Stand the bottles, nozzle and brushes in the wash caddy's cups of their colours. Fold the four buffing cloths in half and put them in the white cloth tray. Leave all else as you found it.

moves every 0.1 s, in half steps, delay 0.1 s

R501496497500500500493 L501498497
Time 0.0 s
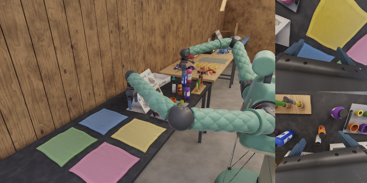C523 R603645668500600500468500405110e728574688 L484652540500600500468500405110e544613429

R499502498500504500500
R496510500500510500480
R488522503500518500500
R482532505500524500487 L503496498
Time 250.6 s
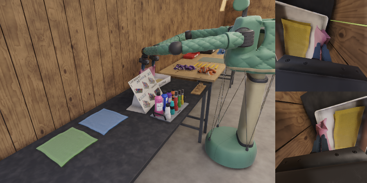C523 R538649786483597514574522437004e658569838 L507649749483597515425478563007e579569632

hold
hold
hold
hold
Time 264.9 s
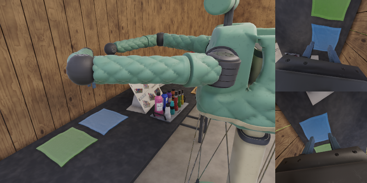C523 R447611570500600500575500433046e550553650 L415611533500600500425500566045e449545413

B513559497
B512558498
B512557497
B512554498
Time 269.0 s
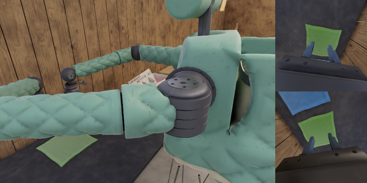C523 R394636507500600500577500436046e500564576 L362636469500600500423500564045e392557348

R488582520500494500500e484560482 L494584512e502554539
R488588517500494500500e482562481 L494586512501496502500e504558540
R486580518501496502500e481546479 L494580512501494502500e503556543
R491584515501496502500 L495582509e506558541
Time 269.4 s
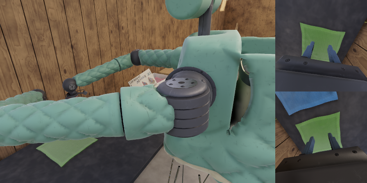C523 R391654512500600499579499439046e499573574 L360654472500600500421500562045e392566353

R493582511501496502500 L498584507500496500500e508560542
R495584509501496502500 L498584507e509560544
R495586507 L498586504e511562543
R498584504 L500584503501498502500e512560539
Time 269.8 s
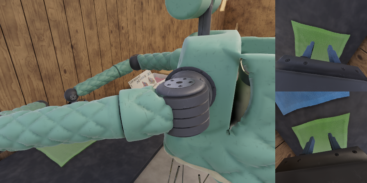C523 R389672515500600500581500441046e497581571 L359672474500600500419501559045e393576358

R500574500 L502574499e511554537
R502560499 L502560496
R502544499 L503546498
R502532499 L502532499
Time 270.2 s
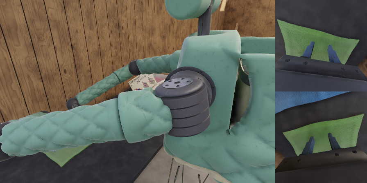C523 R388688515500600500581500441046e496589568 L359688475500600500419500558045e395584362

R502514499 L502514499
hold
hold
L502496499
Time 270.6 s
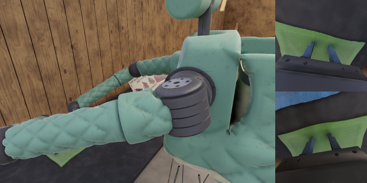C523 R388693516500600500581500441046e496592567 L359693475500600500419500558045e396587363

hold
hold
R500498497
R499496496
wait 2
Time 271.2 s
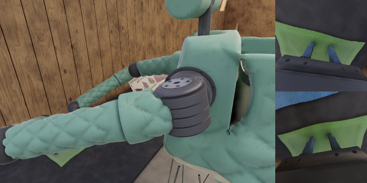C523 R388693515500600500581500441046e495592567 L359693475500600500419500558045e396587363

hold
R502498499 L502498499
R502502499 L502500499
R502504499 L502504499
R502504499 L502504499
R502504499 L502504499
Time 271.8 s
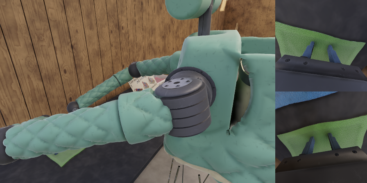C523 R388693515500600500581500441046e495592567 L359693475500600500419500558045e396588363

R502504499
R502504499
L502504499
R502504499500500500490 L502504499500500500490
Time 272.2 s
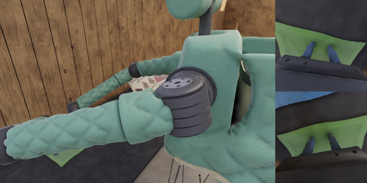C523 R388694515500600500581500441046e495593567 L359694475500600500419500559045e396588364

R502504499500500500490 L502504499500500500490
R502504499500500500490 L502504499500500500490
L502502499
hold
R503502498
R503502498500500500490 L503502498500500500492
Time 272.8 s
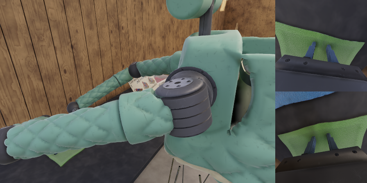C523 R388694515500600500581500441037e495593567 L359694475500600500419500559036e396588364

R502502499500500500490
R503502500
hold
R503504500500500500493 L503504498500500500490
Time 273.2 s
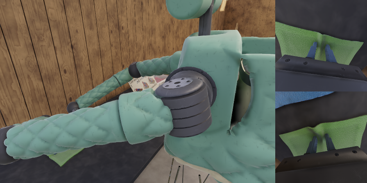C523 R388694515500600500581500441027e495593567 L359693475499600500419500559029e396588364

L502502496500500500490
hold
L502504496500500500503
R504502499500500500490 L500504497500500500493
R504502499500500500490 L500502497499500498490
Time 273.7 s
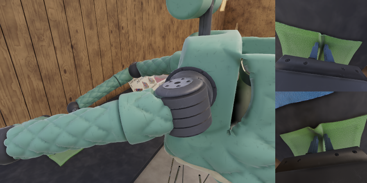C523 R388694515500600500581500441021e495593567 L359694475499600500419499559021e396588364

R502504499
L503504498500500500500
R504504499502500499494 L503504498500500500494
R502504499502500499494 L502502496500500500494
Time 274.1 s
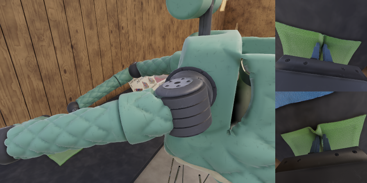C523 R388694515500600500581500441012e495593567 L359694475500600500419500559012e396588364

hold
L502504496
R503502500
R503502500500500500490
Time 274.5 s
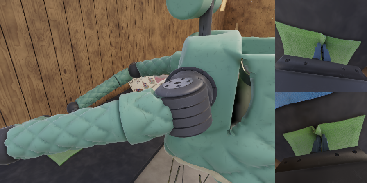C523 R388694515500600500581500441005e495593566 L359694475500600500419500559005e396588364

R503504500
L502502496
hold
hold
hold
L502504496
hold
hold
hold
hold
hold
L502502496
hold
L502504496
R503502500
hold
R503504500
hold
L502502496
hold
L502504496
hold
hold
hold
hold
hold
hold
hold
hold
L502502496
hold
L502504496
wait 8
L502502496
hold
L502504496
hold
hold
hold
hold
hold
R503498500 L502496496
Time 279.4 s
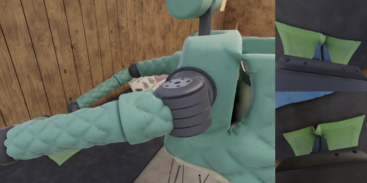C523 R388694515500600500581500441004e495593567 L359694475500600500419500559005e396588364

R503490500 L502490496
R503480500 L502480496
R502470499 L502470499
R503460498 L502458499
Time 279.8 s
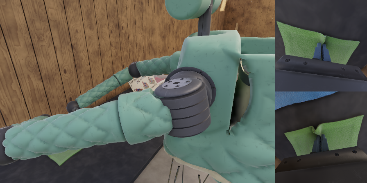C523 R388692515500600500581500441004e495592567 L359691475500600500419500559005e396588363

R503452498 L503452498
R503444500 L503446498
R500438500e492478499 L502440499e496478508
R502432499e490472500 L499432498e496474508
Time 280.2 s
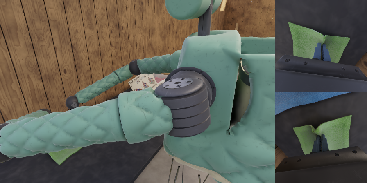C523 R388682515500600500581500441004e497588569 L359682475500600500419500559005e395583360

R502426499e491472502 L500426497e496472508
R502422499e493472501 L502422499e497474505
R502422499e492474499 L502422499e498474507
R502422499e492472499 L502420499e498474507
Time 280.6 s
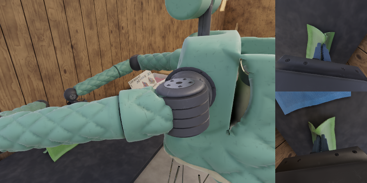C523 R388667515500600500581500441004e497581572 L359667475500600500419500559005e393575358

R505424496500500500500 L502424496e498476504
R506422495 L505422493e498474501
R511424491 L511424491e499474498
R517426486 L517426489e499474496
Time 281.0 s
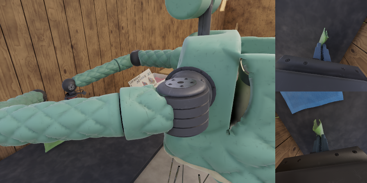C523 R388651515500600500581500441004e499573574 L359651474500600500419500559005e392567355

R525430483 L523430484e500476490
R532432480500502500500e493488498 L528430478499502498500e500476487
R537436473e502484503 L536436474e499478486
R544440468500504500500e502484503 L541442471500502500500e498482478
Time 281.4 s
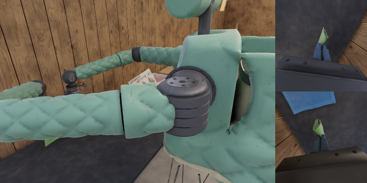C523 R394638511500600500580500441004e501566577 L364637471500600500420500559005e392559350

R547442469e504478505 L541444471500502500500e498480478
R550448466e500494500 L544448468499504498500e501484479
R550446466500502500500e503482500 L544446468e504484476
R548448467499504498500 L545448470500502500500e503486478
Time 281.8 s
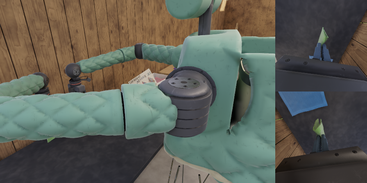C523 R403626505499600500579501439004e505562579 L373626465500600500421500561005e393553342

R548448467 L544448468500502500500e503486478
R548444465502504499500e500484503 L545444470500504500500e504478479
R550448466502504499500 L545448467499504498500e504484479
R550446466 L547446469e505484481
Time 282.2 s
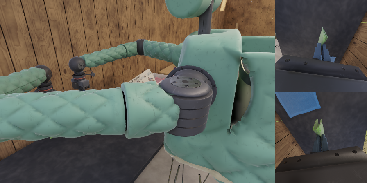C523 R413616498499600500578501437004e508555581 L382616459499600500422499563005e394548334

R548442467499502498500 L543444471499502498500e505478481
R545454470 L541452471
R541452471500504500500 L537454473500504500500
R536462474 L533460477
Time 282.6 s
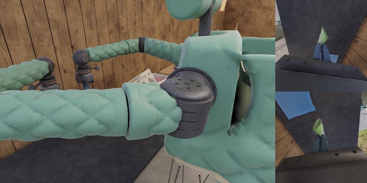C523 R422606492500600500577500436004e510551582 L390605453500600500423500564005e395543328

R531466478 L528464481
R528472483 L526470485
R523476487500502500500 L520478487499502498500
R517480489 L515482490
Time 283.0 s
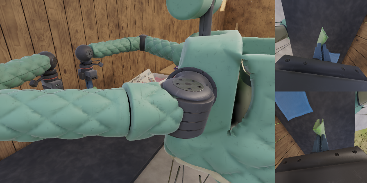C523 R428599487500600500576501435004e511548582 L396599450500600500424500565005e397540323

R512486493 L512486493
R509492495 L509490495
hold
L502496499
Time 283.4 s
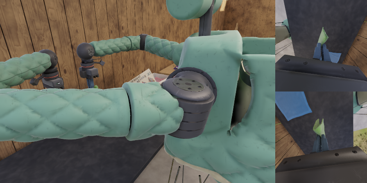C523 R430597486499600500576501435004e511547582 L397597448501600500424500565005e397539322

hold
hold
hold
hold
hold
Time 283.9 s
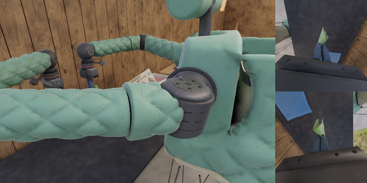C523 R430597486499600500576500435004e511547582 L397597448501600500424501565005e397539322

hold
hold
R503498500
hold
B500498500
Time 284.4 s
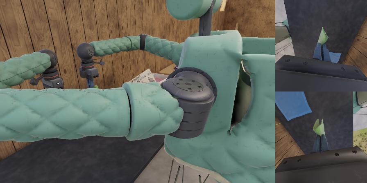C523 R430597486499600500576501435004e511547582 L397597448501600500424501565005e397539322

B499495500
B498492501
B497489501
B497485501
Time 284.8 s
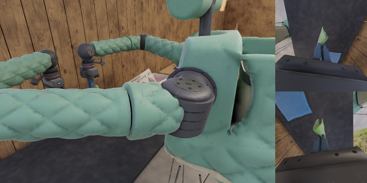C523 R430597487500600500576500435004e512547584 L398597449501600500424501565005e398539323

B496482501
B496480501
B495477501
B494473501
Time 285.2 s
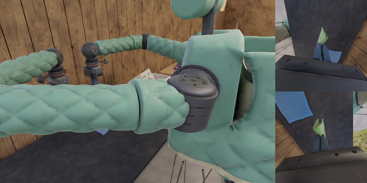C523 R435597493499600500576501435004e516547589 L402597455501600500424501565005e403539329

B493470501
B493468501
B493465501
B492462502
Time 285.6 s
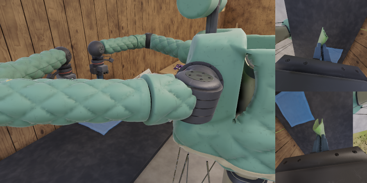C523 R442597502499600500576501435004e522547599 L409597464501600500424501565005e410539338

B492461502
B491457502
B490455502
B490453502
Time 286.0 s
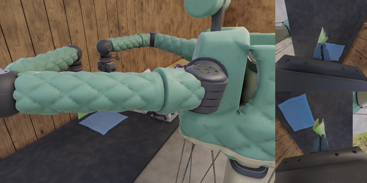C523 R451597515500600500577501436004e531547613 L419597477501600500423501564005e420539351

R506496501 B489450502
B489448502
B488446502
B488445503
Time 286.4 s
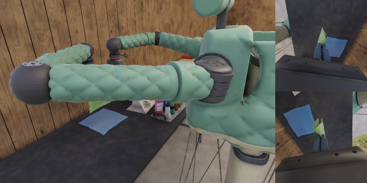C523 R463597531499600500577501436004e542547629 L431597493501600500423501564005e433539367

B488442503
B488440503
B487439502
B486438502
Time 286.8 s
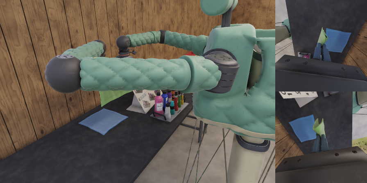C523 R476597550500600500578501437004e554547649 L444597511501600500422501563005e447539385

B486436503
B486436503
B486435503
B486434503
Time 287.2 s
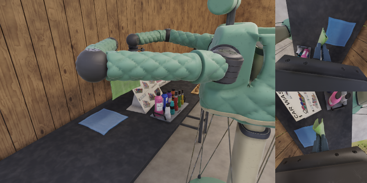C523 R491597571499600500578501438004e568547670 L459597532501600500422501562005e464539406

B486433503
B486433503
B486432503
B485430503
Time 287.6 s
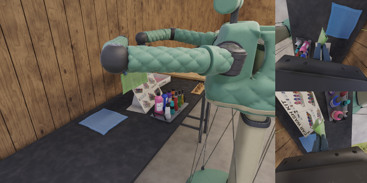C523 R505597593499600500579500438004e582547693 L475597554501600500421501562005e480539428

B485432503
B485430503
B485429503
B485431503
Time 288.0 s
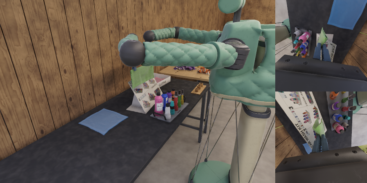C523 R521597617499600500579501439004e597547717 L490597577501600500421501561005e497539451

B485431503
B485431503
B486431503
B486434503
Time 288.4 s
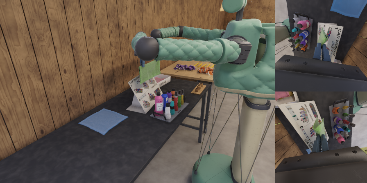C523 R536597640499600500580500440004e612547741 L506597600501600500420501560005e514539474

B486435503
B486436503
B487436503
B487436503
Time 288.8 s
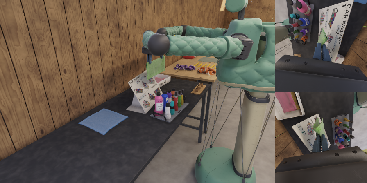C523 R551597663499600500580500440004e625547764 L521597623501600500420501560005e529539496

B487440503
B487441503
B488442503
B488444502
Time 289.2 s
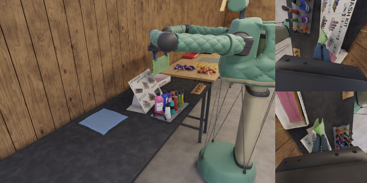C523 R564597684499600500581500441004e637547786 L534597643501600500419501559005e544539517

B488446502
B489449503
B490451503
B490452502
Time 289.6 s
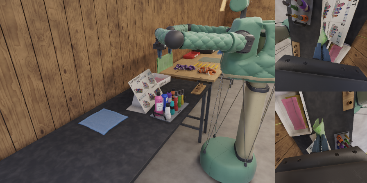C523 R575597702499600500581500442004e648547805 L546597662501600500419501558005e557539536

B490455502
B490457502
B491460502
B492461501
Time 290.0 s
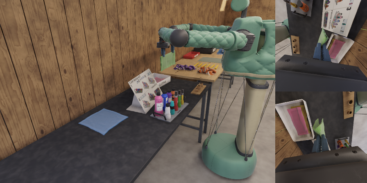C523 R585597718499600500581500442004e657547821 L556597677501600500418501558005e567539551

B493465501
B493468501
B493470502
B494473502
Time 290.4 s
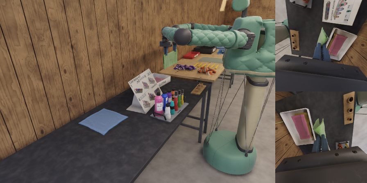C523 R593597731499600500582500442004e664547834 L564597690501600500418501558005e576539564

B495476501
B496479501
B496482501
B497485501
